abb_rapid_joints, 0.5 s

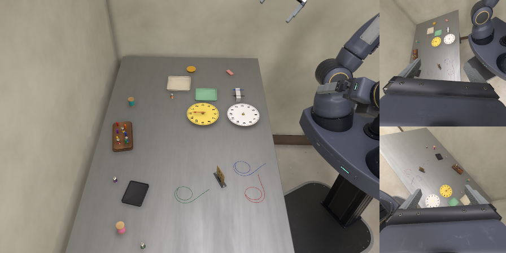R joints 29 -40 -23 99 16 79 91, 192 -432 525, 76 8 -65, 37 -87 32, 110. L joints -12 9 7 76 27 91 70, 384 58 557, -9 -74 -67, -77 48 -42, 110. Torso joints 579. Base. Camera 1012 427 1108, -33 -61 -72, -88 48 0
T_ROB_R: MoveAbsJ [28.9,-40.4,-23.0,98.8,16.2,79.4,90.7], vmax, fine, tool0;
T_ROB_R: g_MoveTo 110.0;
T_ROB_L: MoveAbsJ [-12.1,9.2,6.5,76.0,27.1,90.9,69.5], vmax, fine, tool0;
T_ROB_L: g_MoveTo 110.0;
Set_torso [578.5];
Set_base [0.0,0.0,0.0];

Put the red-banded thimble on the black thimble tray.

T_ROB_R: MoveAbsJ [28.9,-40.4,-22.9,98.8,16.2,79.5,90.7], vmax, fine, tool0;
T_ROB_L: MoveAbsJ [-12.1,9.2,6.5,76.0,27.1,91.0,69.5], vmax, fine, tool0;
Set_base [102.5,-75.1,-0.2];
